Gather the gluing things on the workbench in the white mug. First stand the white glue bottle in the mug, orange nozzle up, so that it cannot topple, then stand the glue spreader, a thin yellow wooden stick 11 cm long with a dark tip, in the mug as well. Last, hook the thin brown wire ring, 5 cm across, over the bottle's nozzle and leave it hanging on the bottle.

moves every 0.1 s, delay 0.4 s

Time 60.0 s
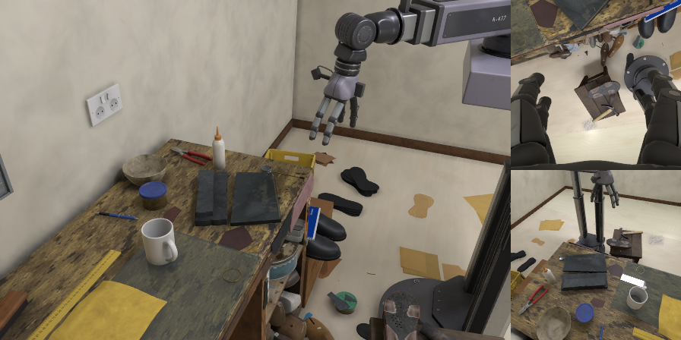C532 R549625504490599499561507579126t518426647i518574647m482574647r482426647e579563515

hold
R499500501500498500500t500506500i500494500m500494500r500506500
R496500504500495500500t500512500i500489500m500489500r500511500
R491500508501489501500t500511500i500489500m500489500r500511500
R486500513502482502500t500509499i500490499m500490499r500510499
R481500518503474502500t500506500i500489500m500489500r500511500
R475499523504467503500t500505500i500489500m500489500r500511500
R471499527505463504500t500505500i500488500m500488500r500512500
R471499528506462504500t500507500i500489500m500489500r500511500
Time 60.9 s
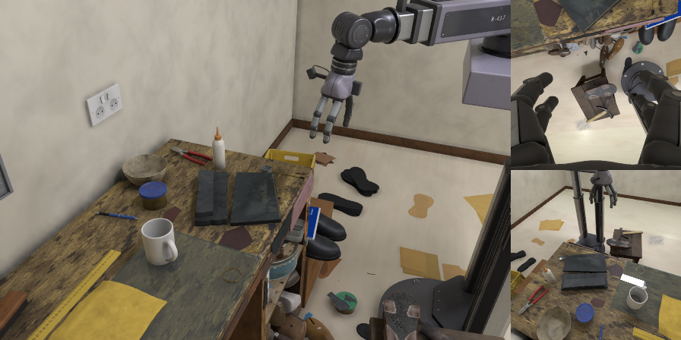C532 R547624507489599498550507586108t518438647i518562647m482562647r482438647e577563517

R472499527506462503500t500508500i500489500m500489500r500511500
R471499527507461503500t500508500i500495500m500495500r500505500
R471499528507461504500t500509500i500495500m500495500r500505500
R471499528508461504500t500509500
R472499528509461504500t500501500i500493499m500493499r500507499
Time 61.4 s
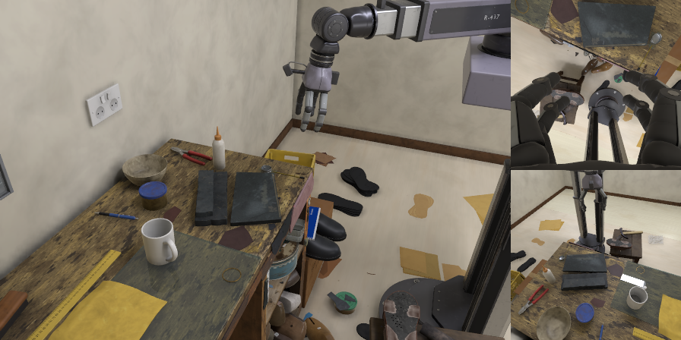C532 R533624520484599498488500599081t518448647i518545647m482545647r482455647e568563527

R472499528509461503500t500514498i500474495m500474495r500526495
R473499527509462503500t500501500i500498500m500498500r500502500
R472499528509463503500t500501500i500507501m500507501r500493501
R472498529510462503500
R472499528511462503500
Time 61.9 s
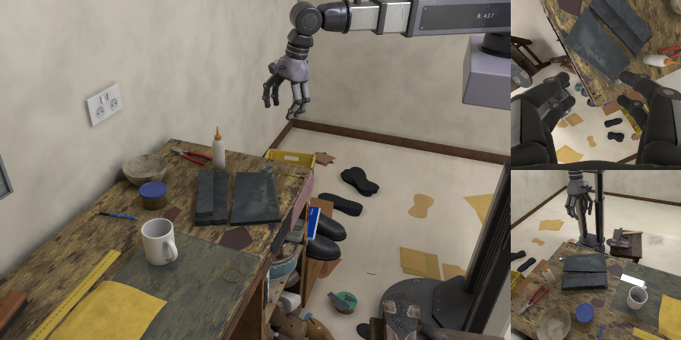C532 R517624536479598499426485565061t518459647i518536646m482536646r482464646e556563539

R472499527511462503500
R472498528511462503500
R473498528512462503500
R474498528512463503500
R473499528512463502500
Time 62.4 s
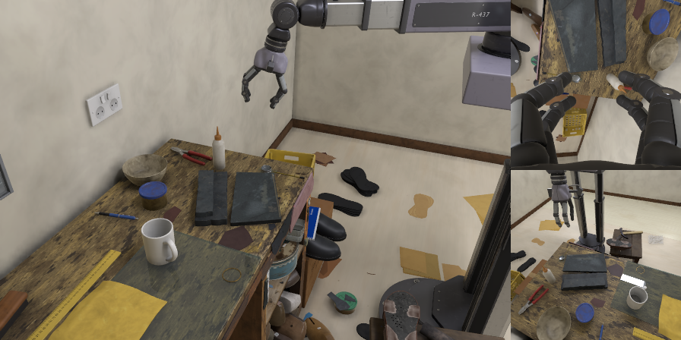C532 R502623551475597500403475499059t518462647i518537647m482537647r482463647e544563551

R473498528513463502500
R473498528514463502500
R474498527514464502500
R477498525512468501500
R481499520510474501500
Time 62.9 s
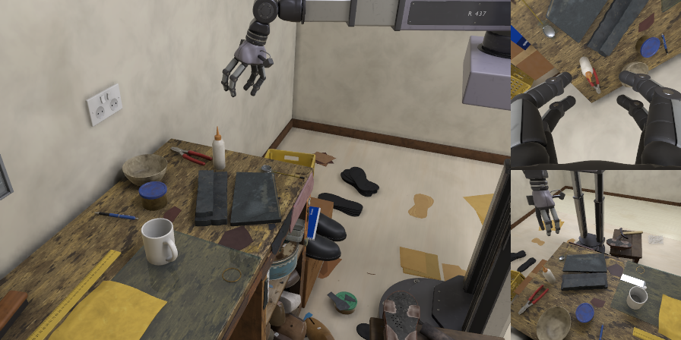C532 R487622566470595501430479432059t518462647i518537647m482537647r482463647e532563563

R487499514508481501500
R492499509505488501500
R496499505503494500500
R498500501
hold
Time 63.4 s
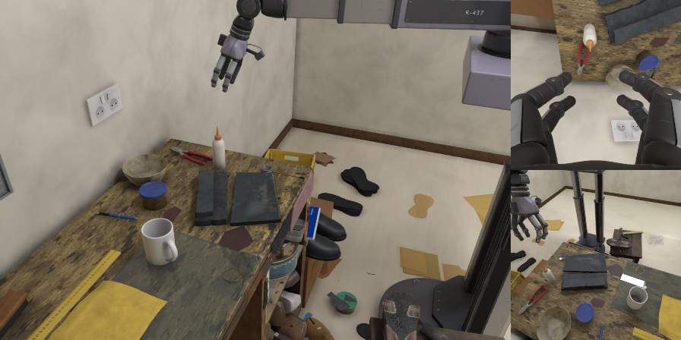C532 R474621580466594503480496402059t518462647i518537647m482537647r482463647e521563574

hold
hold
R500502500
R500506500e501506500
R500511500e501511500
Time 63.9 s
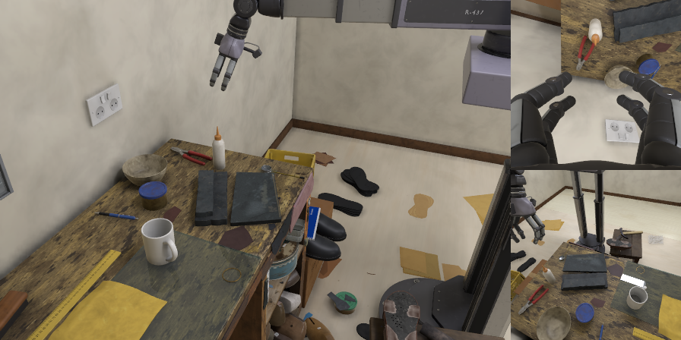C532 R473621581466594504488500401059t518462647i518537647m482537647r482463647e519563576

R500516500500499500500e501516500
R500521500e500520501
R500526500e498522500
R500529500e497523500
R500528500e498522500
R500528500e499522500
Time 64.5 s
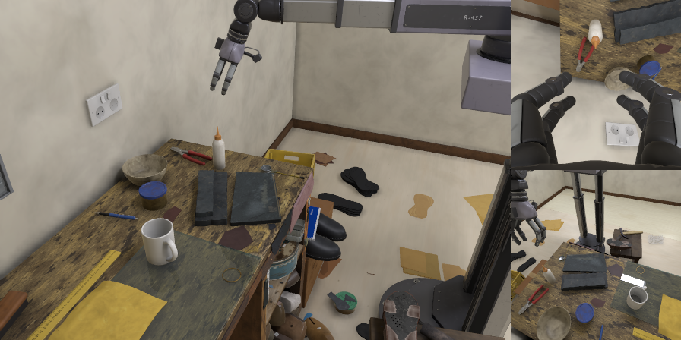C532 R473625581466594504489500401059t518462647i518537647m482537647r482463647e519568576

R500527500e500522500
R500526500e500521500
R500528500e500522500
R500528500e499522500
R500528500e500522500
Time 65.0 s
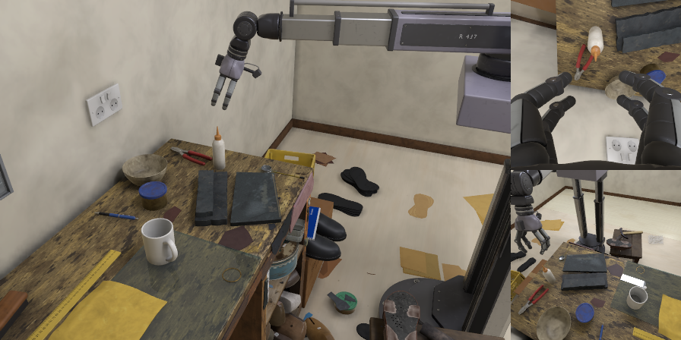C532 R473638581467594504489500401059t518462647i518537647m482537647r482463647e518580576

R500528500e500522500
R500527500e500522500
R500527500e500522500
R500527500e500522500
R500527500e499522500
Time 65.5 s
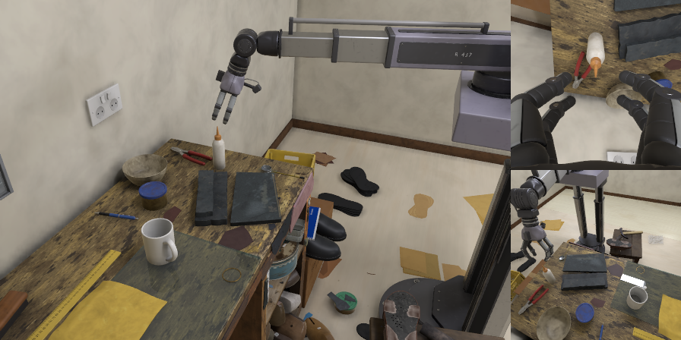C532 R473651581467594504489500401059t518462647i518537647m482537647r482463647e518593576

R500527500e500522500
R500526500e501522500
R500522500e503521499
R500516500e503517499
R500509500e502509500
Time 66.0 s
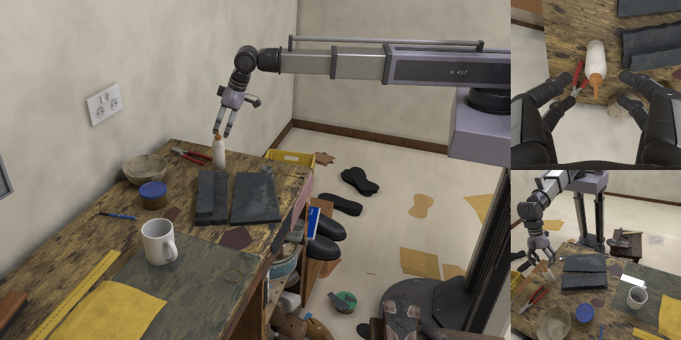C532 R473663581467594504489500401059t518462647i518537647m482537647r482463647e518605576

hold
hold
hold
hold
R500500500500501500500
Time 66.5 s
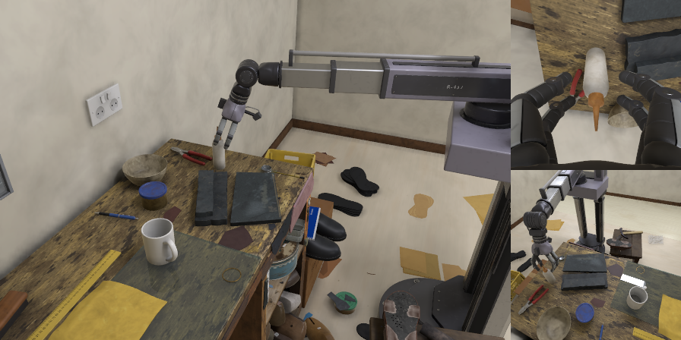C532 R473673581465594504489500401059t518462647i518537647m482537647r482463647e519615576

R499500500
hold
hold
hold
Rt500519500i500487501m500487501r500513501
Rt500520501i500489502m500489502r500511502
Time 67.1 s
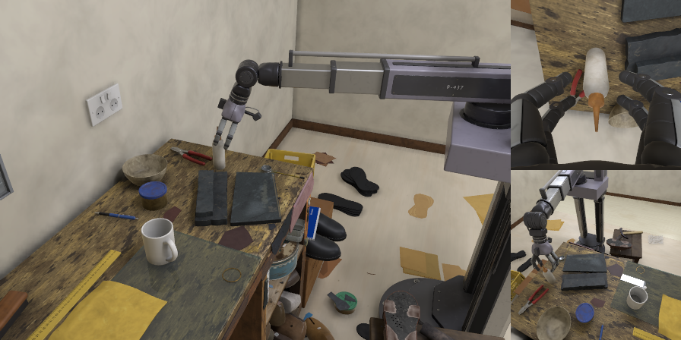C532 R473673581466594504488500401059t518462647i518537647m482537647r482463647e519615576

Rt500521500i500488501m500488501r500512501
Rt500512500i500487500m500487500r500513500
Ri500486499m500486499r500514499
Ri500488498m500486498r500514498
Ri500493499m500486497r500514497
Rm500484496r500516496
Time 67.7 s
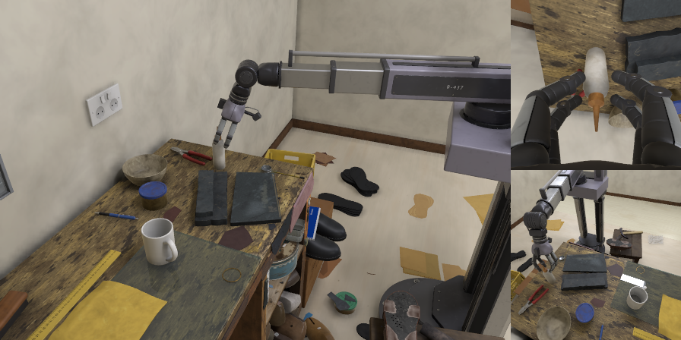C532 R473673581466594504488500401029t518482647i518527648m482527648r482473648e519615576

hold
R500500501
hold
hold
R500500500
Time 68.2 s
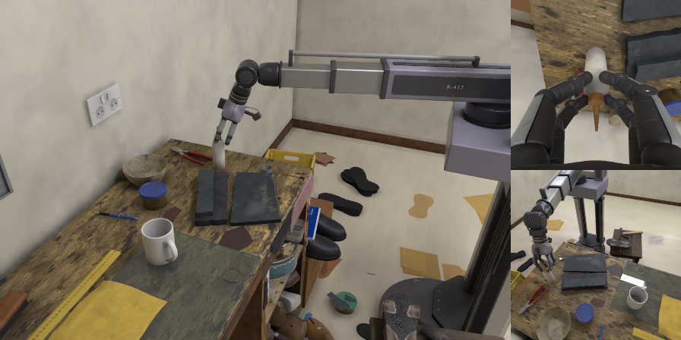C532 R473673581465594504488500401007t518489647i518512647m482517649r482483649e519615576

R500497500e500496500
R500490500e500490500
R500482500e500483500
R500475500e502479500
R500470500e505477499
R500472500500500500500e504478500
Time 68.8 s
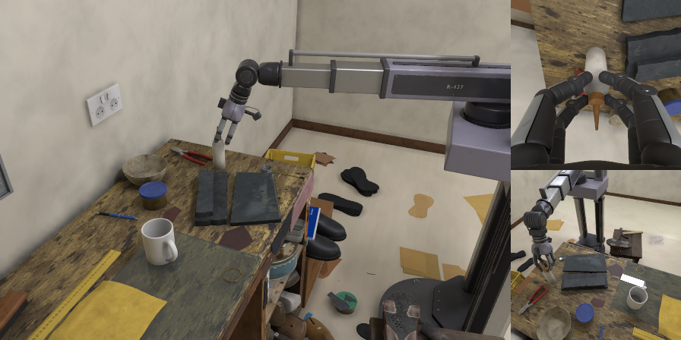C532 R473672582465594504488500401007t518489647i518512647m482517649r482483649e519614576

R500472500e502478500
R500473500e501478500
R500472500e502478500
R500472500e501478500
R500473500e501478500
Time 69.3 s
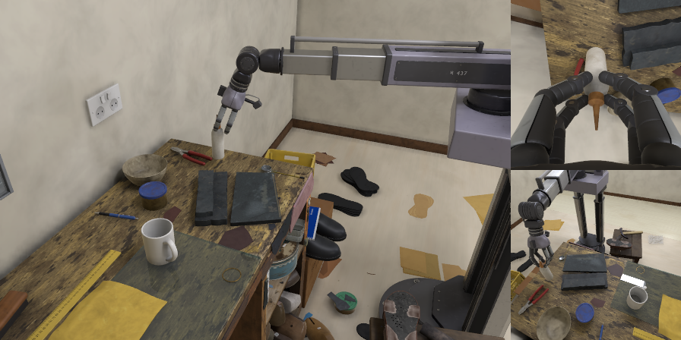C532 R473660582464593504488500401007t518489647i518512647m482517649r482483649e520603576

R500475500e499478500
R500481500e497480500
R500490500
hold
hold
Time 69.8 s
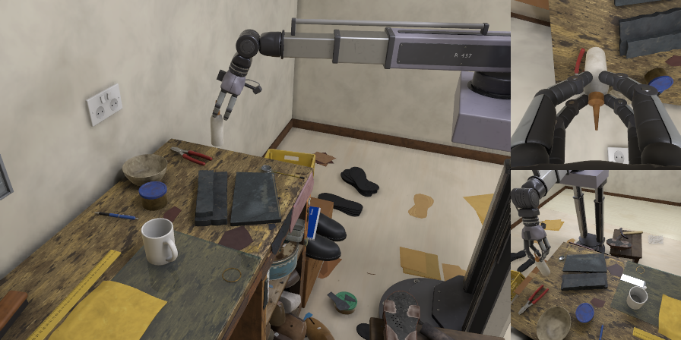C532 R473648582464593504488500401007t518489647i518512647m482517649r482483649e520591576

hold
hold
R499499496
R498499492500499500500
R496500484500497500500
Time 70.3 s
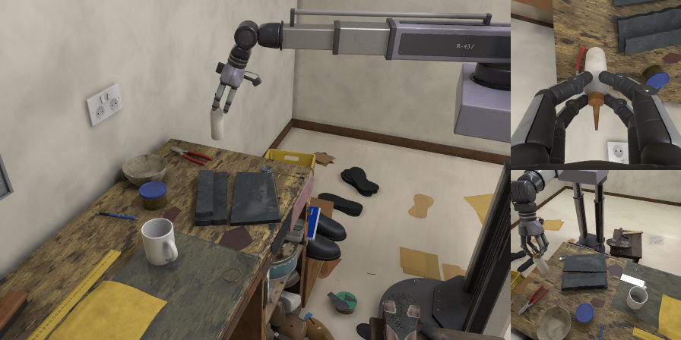C532 R472643582465594504488500401007t518489647i518512647m482517649r482483649e519585576

R494500477500496500500
R491500468500496501500
R489500459500495501500
R487499454500493500500
R486499451500493500500
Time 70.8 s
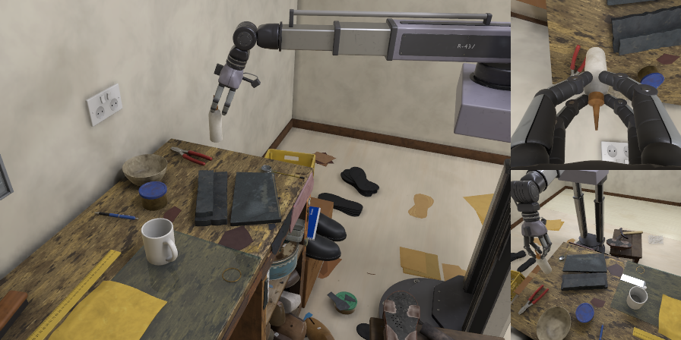C532 R471643577465594503491500400007t518489647i518512647m482517649r482483649e518585573

R486500449499493501500
R486500449499493501500
R486499450500493501500
R486499449500493501500
R487500448500493500500
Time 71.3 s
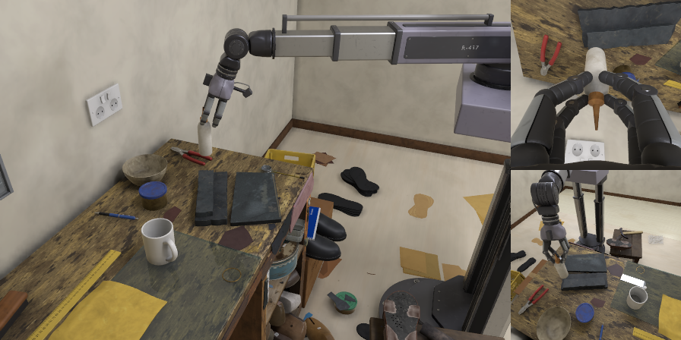C532 R464643553465594500502500400007t518489647i518512647m482517649r482483649e512585556

R487500449499494500500
R487499450499494501500
R487499450500494501500
R487500450500494500500
R486500449499494500500
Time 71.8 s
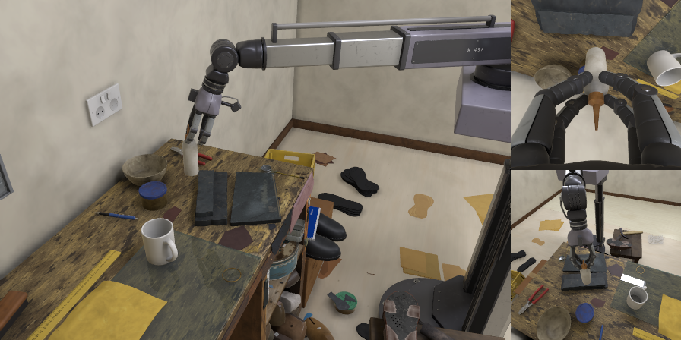C532 R457643525464593495515500401007t518489647i518512647m482517649r482483649e504585534

R486499449499494501500
R487499449500494501500
R489499453500495501500
R489500458499496500500
R491500465499496500500
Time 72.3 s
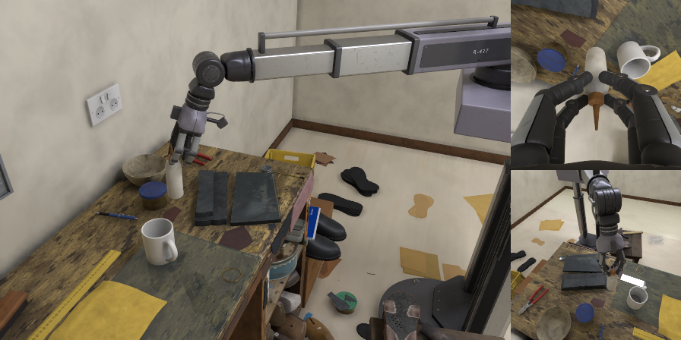C532 R449643497464593491526500403007t518489647i518512647m482517649r482483649e496585511

R493500472
R496499481500498501500
R498499489
R499500496
hold
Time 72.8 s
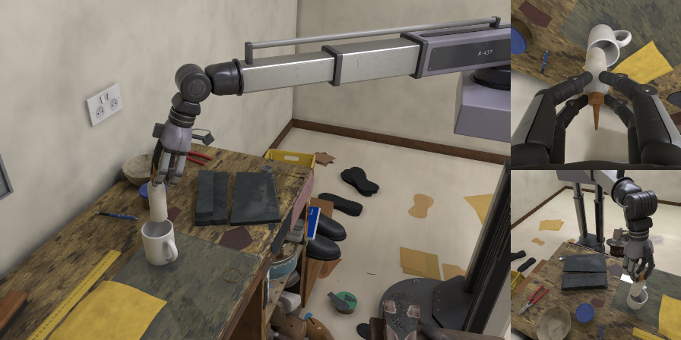C532 R443642474465593487534500406007t518489647i518512647m482517649r482483649e489585491

R500500500
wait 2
R500504500e500504501
R500511500e500512501
R500519500e499518501
R500526500e498522500
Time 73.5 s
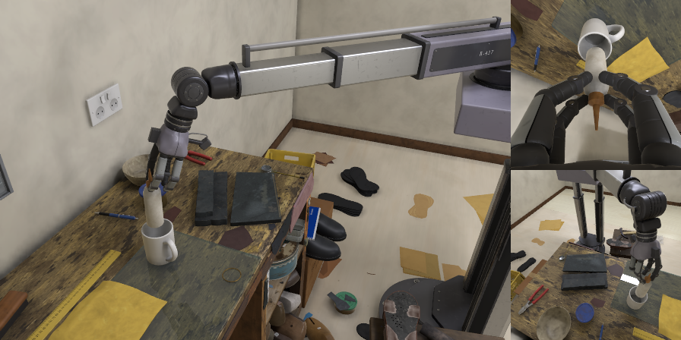C532 R442642470464593487535500406007t518489647i518512647m482517649r482483649e487585486

R500528500e496522499
R500527500e498522500
R500528500e498522500
R500527500e499522500
R500527500e499522500
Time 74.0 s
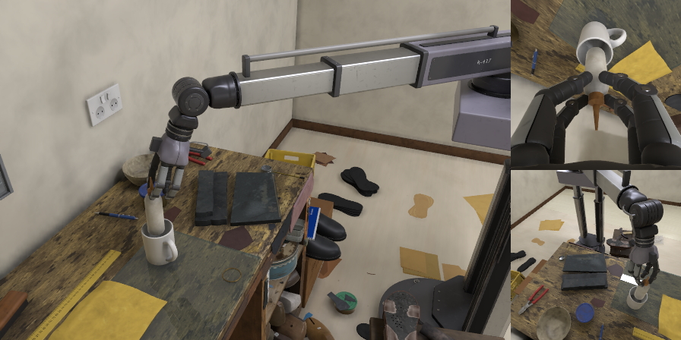C532 R442649470465593487535500406007t518489647i518512647m482517649r482483649e487592486

R501526500e500521501
R501523500e502522501
R500515500e503517502
hold
hold
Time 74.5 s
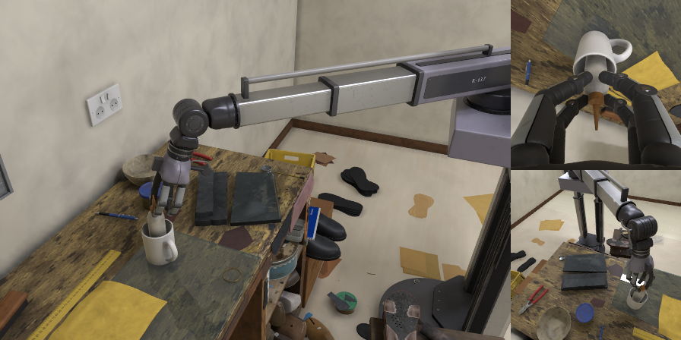C532 R442662470466593487535500406007t518489647i518512647m482517649r482483649e487605486

hold
hold
R500500500
Rt500494502i500506502m500492498r500508498
Rt500475505i500524505m500513503r500487503
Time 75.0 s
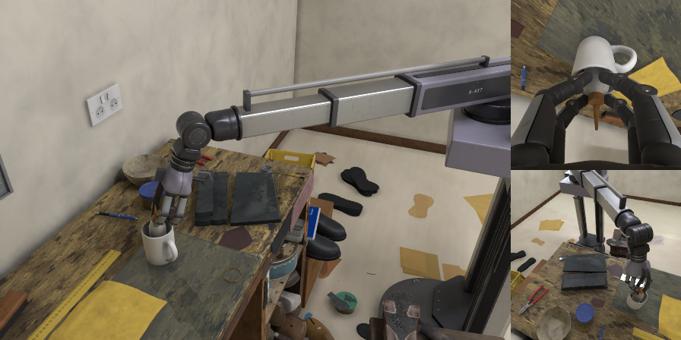C532 R442668470464592487535500406007t518489647i518512647m482517649r482483649e488612486

Rt500458504i500546504m500539502r500461502
Rt500450498i500553498m500553497r500447497
Rt500462494i500539494m500543494r500457494
Rm500524494r500476494
Ri500508497
hold
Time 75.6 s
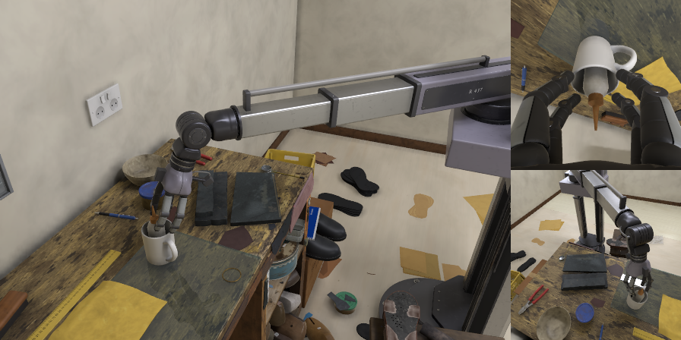C532 R442668470464592487535500406073t518455653i518544653m482540653r482460653e487612486

hold
hold
R503501503t500511500i500494500m500495500r500506500
R508501508500501499500t500513500i500489500m500489500r500511500
R515500516500503499500t500511500i500488500m500488500r500512500
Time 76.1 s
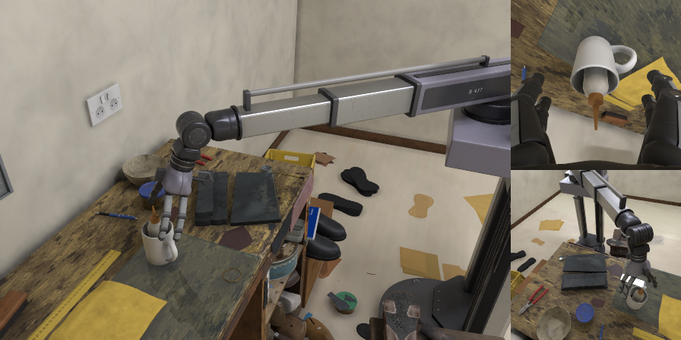C532 R442668470464592487535500406126t518426647i518574647m482574647r482426647e487612486

R522500523500504499500t500507500i500489500m500489500r500511500
R531500532500506499500t500506500i500489500m500489500r500511500
R537501540500507499500t500505500i500489500m500489500r500511500
R539500543500507499500t500505500i500489500m500489500r500511500
R539501542500508499500t500506500i500489497m500489498r500511497
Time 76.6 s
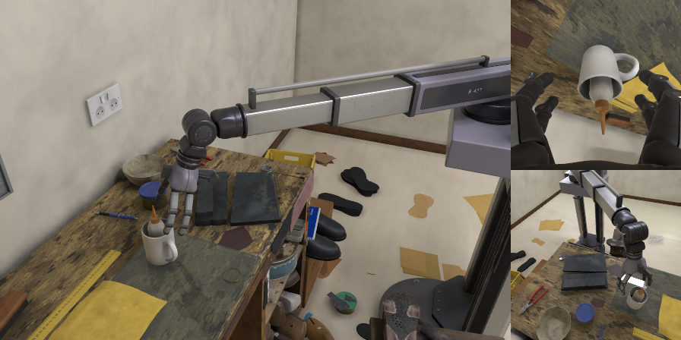C532 R447669474465593488532500405106t518439647i518562647m482562647r482438647e491612489

R540501542500508499500t500507500i500489493m500489493r500511493
R539501542500508499500t500508500i500488487m500488488r500512487
R539501541501509499500t500509496i500488487m500488486r500512487
R539501541501509499500t500509493i500489491m500489491r500511491
R540501542500509499500t500509490i500490496m500490496r500510496
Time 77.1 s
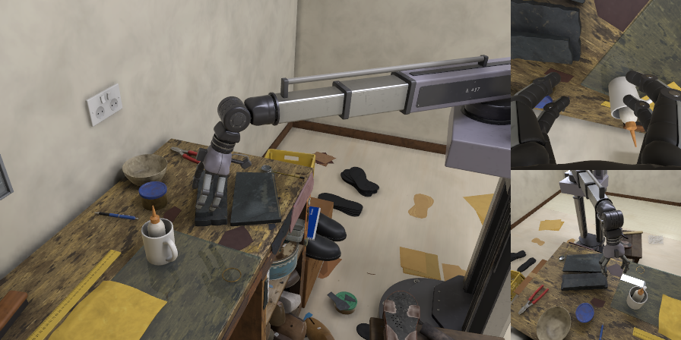C532 R467669496465593492519499402079t518449647i518544645m482544646r482456645e510612506

R539501542500509499500t500511488i500491499m500491499r500509499
R539501541501509499500t500510491i500495500m500494499r500505500
R539501542501509499500t500508495i500495500m500494500r500505500
R539501541500509499500t500508499i500496500m500496500r500504500
R540501543500510499500t500507500m500497500
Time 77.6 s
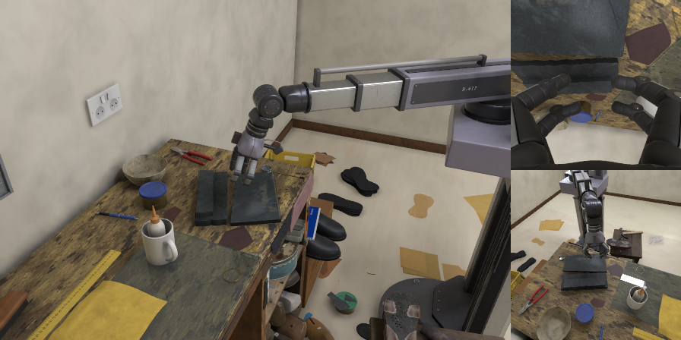C532 R489669519466594498503499400046t518464638i518526631m482526631r482474631e532612524

R539501541500510499500
R539501541501511499500t500504500
R539501542501511499500t500500499i500497499m500497499r500503499
R539501540500511499500t500504497i500492496m500492496r500508496
R533501533500510499500t500501499i500499499m500499499r500501499
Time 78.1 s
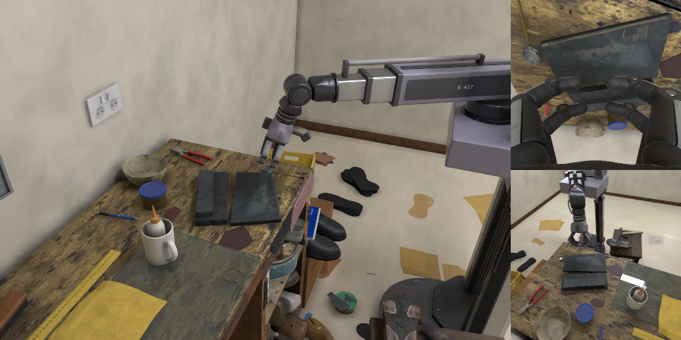C532 R510670542467594504485499401025t518478631i518519631m482519631r482481631e553612541

R525500526501508499500t500501501i500503501m500503501r500497501
R516500518501505500500
R510500511501503500500
R505500505
hold
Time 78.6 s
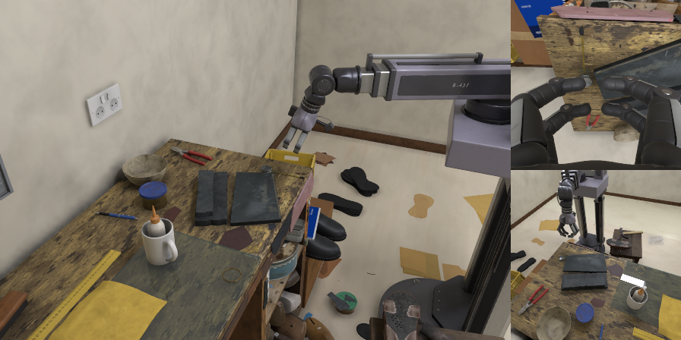C532 R530670562470595510467499406018t518481630i518515629m482515629r482485629e572612555

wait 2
R500502500
R500507500e499507501
R500515500e499514501
R500522500e498520501
R500527500e497523501
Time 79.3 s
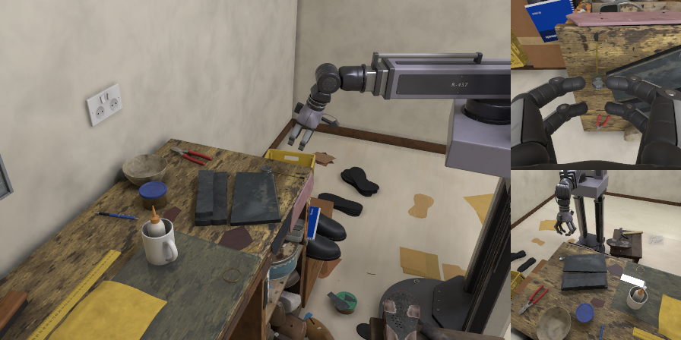C532 R534670566471595512463500407022t518481631i518519630m482519631r482481630e577612559

R500530500e496522501
R500529500e497522501
R500529500e498522501
R500528500e499522500
R500527500e499522500
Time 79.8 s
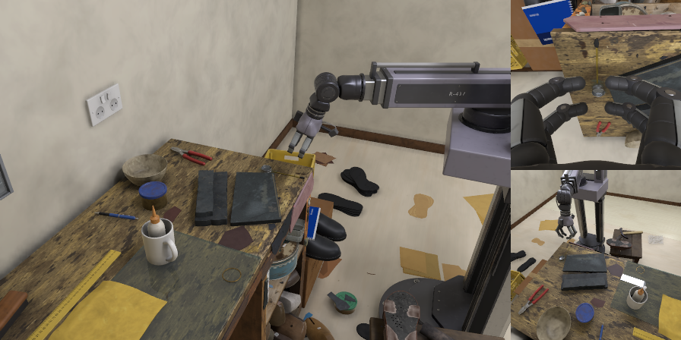C532 R534678566471595512463500407022t518481631i518519630m482519631r482481630e577620559

R500527499e499521500
R500526499e500522500
R499521500e502521500
R500512500500500501500e502512500
R500503500
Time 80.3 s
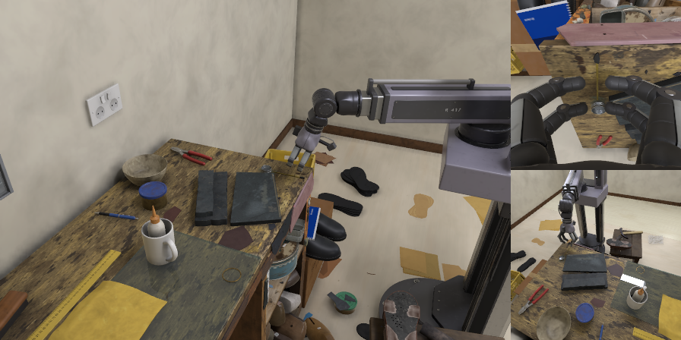C532 R534691566472595511463500407022t518481631i518519630m482519631r482481630e577632559

hold
hold
hold
hold
hold
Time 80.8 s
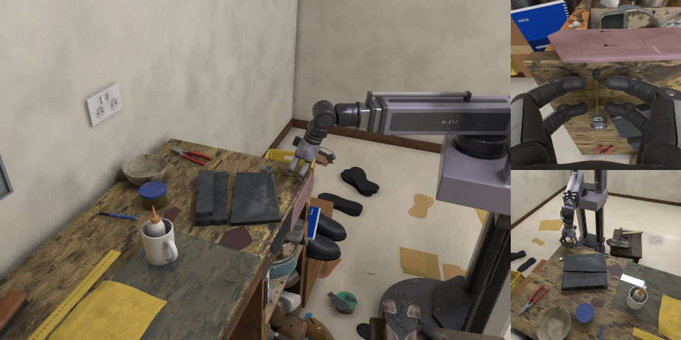C532 R534699566471595512463500407022t518481631i518519630m482519631r482481630e577641559

R500501500
R500503500
R500504500
R500504500
R500504500
R500504500
R500499500e500499500
hold
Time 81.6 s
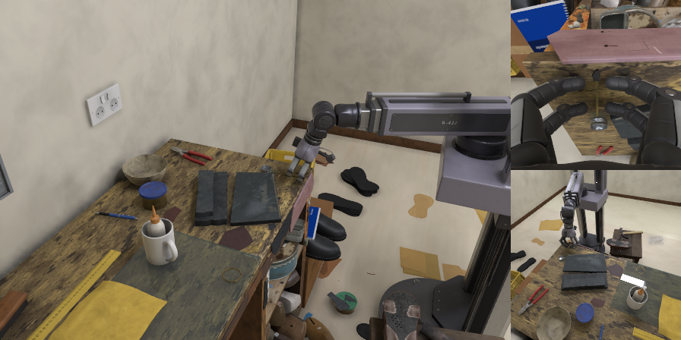C532 R534700566471595512463500407022t518481631i518519630m482519631r482481630e577642559

hold
hold
hold
Rt500504500i500497500m500497500r500503500
Rt500506500i500495500m500495500r500505500
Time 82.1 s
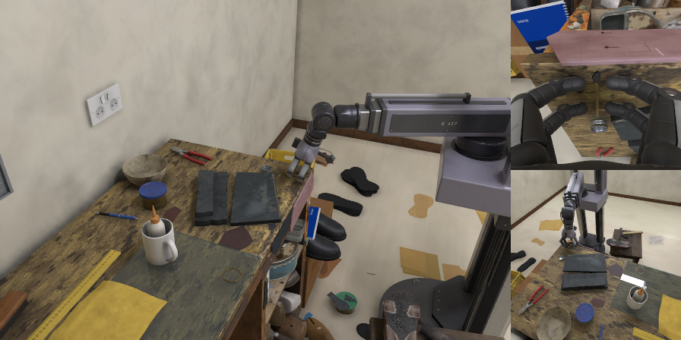C532 R534701566471595511463500407022t518481631i518519630m482519631r482481630e577642559

Rm500495500
Rt500504500i500495500m500495500r500505500
Rt500503500i500495500m500495500r500505500
Rt500503500i500495500m500495500r500505500
Rt500503500i500495500m500495500r500505500
Rt500504500i500495500m500495500r500505500
